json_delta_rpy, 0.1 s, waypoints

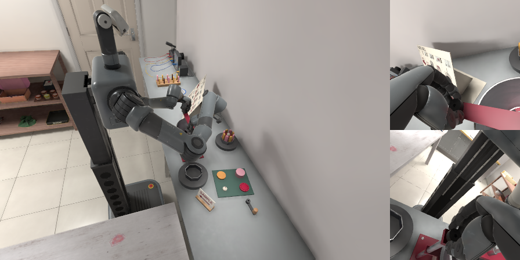R 427 -118 241, 0 0 -100, -97 26 0, 18, tips 16 31 123, 25 65 125, 6 66 124, -14 61 121. L 429 92 242, 2 0 -100, -76 -65 -1, 17, tips 16 -32 122, 25 -65 124, 6 -67 123, -14 -64 121. Base. Camera 86 -861 1023, 30 67 -68, 94 -34 8

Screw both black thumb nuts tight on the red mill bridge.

{"right": {"position": {"x": -0.4, "y": 0.5, "z": -0.1}, "rotation": {"roll": 0.0, "pitch": 0.1, "yaw": -17.8}, "grip": 0.04, "thumb": {"thumb_x": 2.7, "thumb_y": 13.8, "thumb_z": -4.0}, "index": {"index_x": -1.0, "index_y": -11.3, "index_z": -3.1}, "middle": {"middle_x": 0.0, "middle_y": -5.0, "middle_z": -1.0}, "ring": {"ring_x": 0.0, "ring_y": -1.9, "ring_z": 0.0}}, "left": {"position": {"x": 0.9, "y": 1.3, "z": -0.2}, "rotation": {"roll": 0.0, "pitch": 0.1, "yaw": -18.2}, "grip": 0.03, "thumb": {"thumb_x": 5.5, "thumb_y": -30.0, "thumb_z": -12.9}, "index": {"index_x": -1.0, "index_y": 17.1, "index_z": -5.8}, "middle": {"middle_x": 0.0, "middle_y": 8.8, "middle_z": -2.6}, "ring": {"ring_x": 0.0, "ring_y": 2.5, "ring_z": 0.0}}, "base": {"forward": -0.1, "left": 0.0, "turn_left": 0.0}}
